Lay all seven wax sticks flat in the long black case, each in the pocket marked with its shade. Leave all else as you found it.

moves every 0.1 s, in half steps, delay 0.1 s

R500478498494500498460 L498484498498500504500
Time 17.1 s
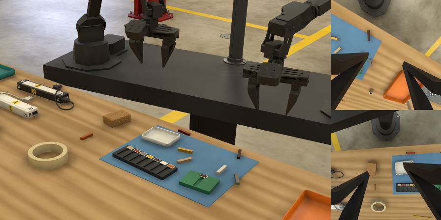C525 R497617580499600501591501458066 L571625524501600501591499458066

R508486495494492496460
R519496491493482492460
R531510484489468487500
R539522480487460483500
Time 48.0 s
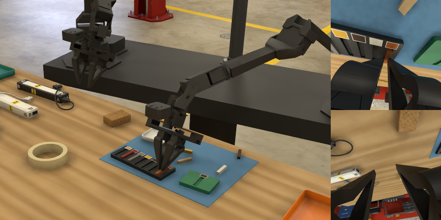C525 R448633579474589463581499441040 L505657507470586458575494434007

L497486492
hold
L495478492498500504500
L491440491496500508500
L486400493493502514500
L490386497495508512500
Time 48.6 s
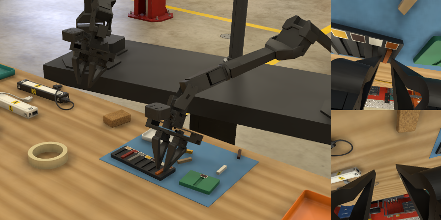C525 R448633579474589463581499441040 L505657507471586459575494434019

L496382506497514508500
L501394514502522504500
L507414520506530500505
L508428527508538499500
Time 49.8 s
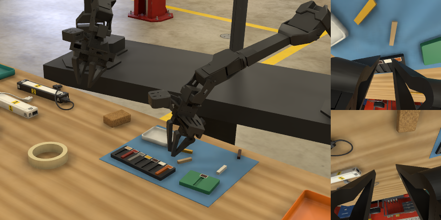C525 R448632579474589463581499441040 L511653522463593494522503403024

L504436532504546524500
L504434532502544528500
L504432530502544530500
L504432528500542534500
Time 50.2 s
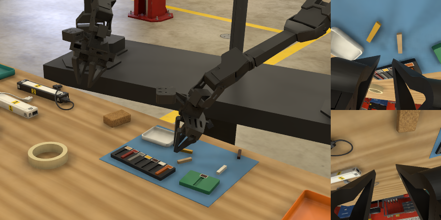C525 R448632579474589463581499441040 L513653529457590510495509401024

L502432526498540536500
L503434522496536538500
L501436518494532538500
L501440512492526536500
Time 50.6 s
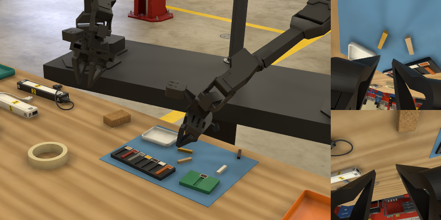C525 R448632579474589463581499441040 L515652534449583523470508405024

L502444506492520532500
L502448502492514530500
L502456500492510526500
L502478498495508518500
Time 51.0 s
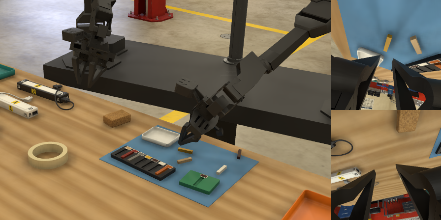C525 R448632579474589463581499441040 L517652537443577528457502410024

L504498498497504510500
L502500496
hold
L498496496500498502500
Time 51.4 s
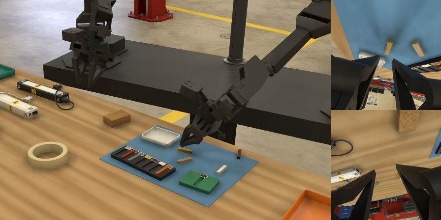C525 R448632579474589463581499441040 L518653538440575530454499411024

hold
L498494496
L498494496
L500498496502494500500
L502506494504492500500
L504510494504490500500
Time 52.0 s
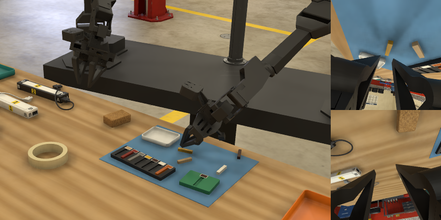C525 R448632579474589463581499441040 L518654538440575529455499411024

L504512494504490500500
L502510494
L502506494
hold
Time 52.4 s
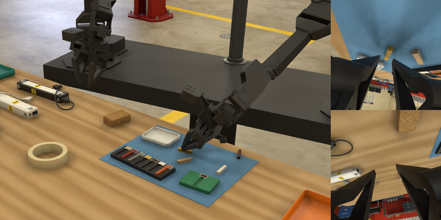C525 R448632579474589463581499441040 L518657537439574529459501409024

L500500494
hold
hold
L498494496500498502476
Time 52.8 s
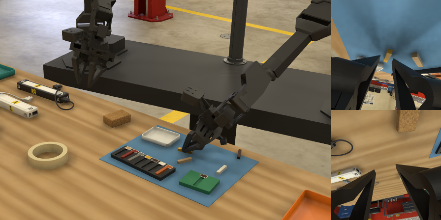C525 R448632579474589463581499441040 L519657537440574529459502409024

hold
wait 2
L498486496
L492450494498500506500
L486414493496498506500
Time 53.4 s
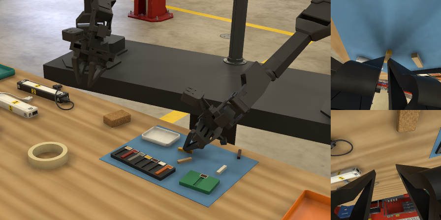C525 R448632579474589463581499441040 L519658537439574529459502409007

L482416495498492496500
L476428492501486486500
L468440492499478480500
L465450488498472476500
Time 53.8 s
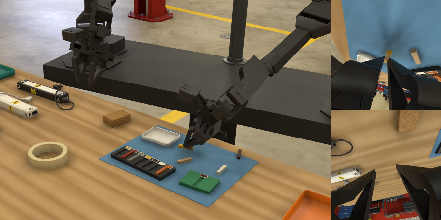C525 R448632579474589463581499441040 L518654537444578528465509407007

L463462482494466476500
L463474478494462476500
L466488474491458477500
L464492472489456479500
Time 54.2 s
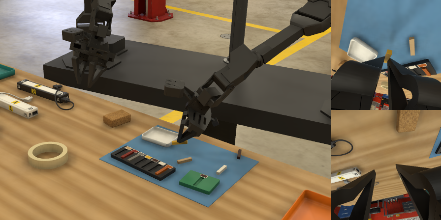C525 R448632579474589463581499441040 L514651534453586517487512402007

L462490472487456483500
L460488471485454487500
L458486469482454493500
L458486467482454497500
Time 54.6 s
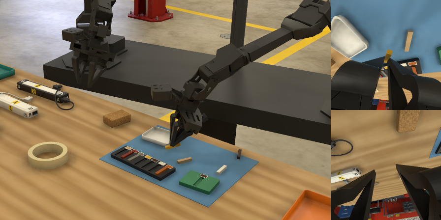C525 R448632579474589463581499441040 L510652530461592501515507401007

L456482467482454501500
L456482469482452505500
L456480471481452509500
L454478473479454513500
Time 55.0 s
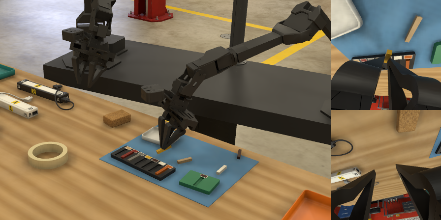C525 R448632579474589463581499441040 L504652525464592482541499409007

L455478475481458515500
L455478477481462517500
L457480479483468519500
L459482483485472519500
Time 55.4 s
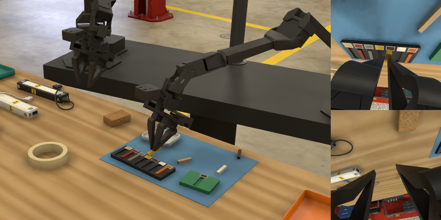C525 R448632579474589463581499441040 L498651521465587466563494422007

L463484488487478517500
L466488492489482517500
L472492494491488513500
L476494494
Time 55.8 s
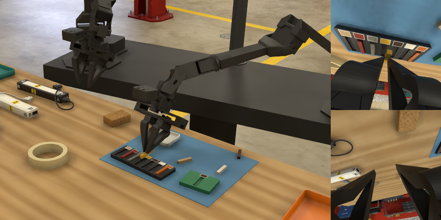C525 R448632579474589463581499441040 L495653519465583456573495432007

L480492497496498508500
L484486497
hold
L488478499498500506500
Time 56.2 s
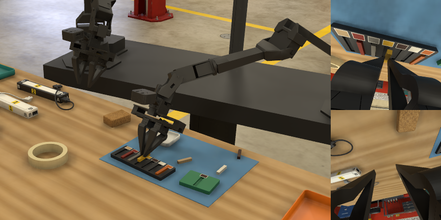C525 R448632579474589463581499441040 L493655518464581454574495433007

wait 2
L488486499
L488492501
L486496501
L486494501498500504500
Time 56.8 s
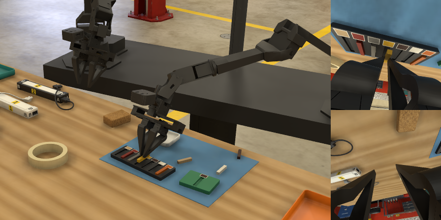C525 R448632579474589463581499441040 L493655518465581454575495434007

L482490501
L482492501
L486494495
L489490489
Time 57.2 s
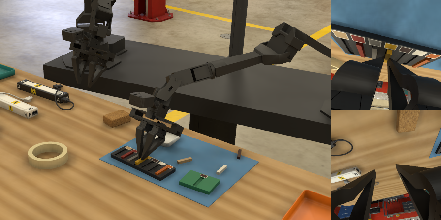C525 R448632579474589463581499441040 L492657518464581454575495434007

L491488487
hold
hold
hold
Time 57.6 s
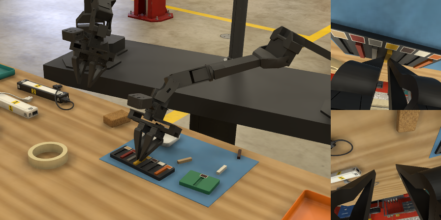C525 R448632579474589463581499441040 L491657517464581454574495433007

L499486492498500502512
hold
hold
hold
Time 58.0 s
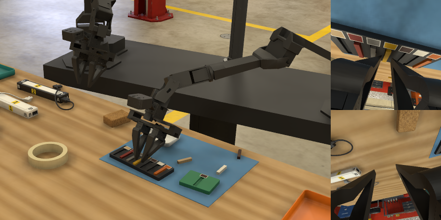C525 R448632579474589463581499441040 L491657517464581454574495433019

L494480496500500504500
L488442493497500508500
L484404493495500512500
L490386495497504510500
L500380498499508508500
L510376499502516506500
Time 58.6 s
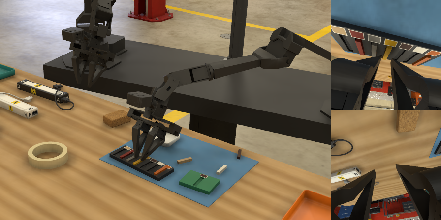C525 R448632579474589463581499441040 L491656517465582454574494433019

L526382498504522502505
L544404501508528499500
L558420504510532499500
L566432508512532501500
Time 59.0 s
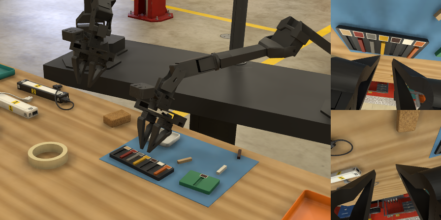C525 R448632579474589463581499441040 L495650518465585462565494425024

L567438510510530503500
L565444510508524504500
L559450510506520506500
L548454507505516508500
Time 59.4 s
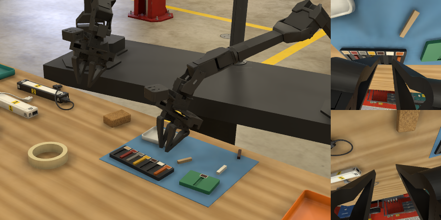C525 R448632579474589463581499441040 L507651521465590476551497414024

L538460504503512508500
L524462500
L514464497
L502458496
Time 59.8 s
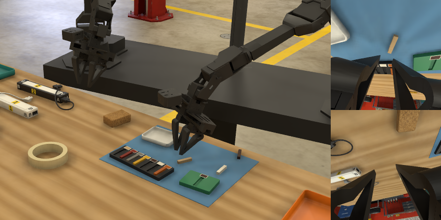C525 R448632579474589463581499441040 L516654523465592483544500410024

hold
L490444493495500512500
L489440491
hold
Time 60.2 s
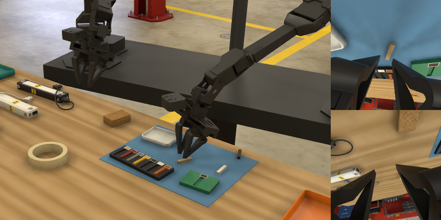C525 R448632579474589463581499441040 L517656524465592484543500410024

L491444491495500510500
L495466492498500506500
L500490494500500502500
L504500494
L506504494
L504506494
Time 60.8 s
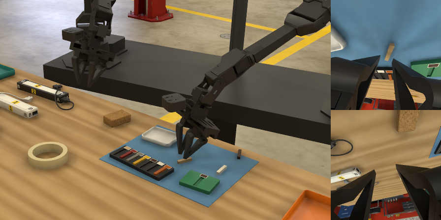C525 R448632579474589463581499441040 L518657524465592484543501410024

L502504494
hold
hold
hold
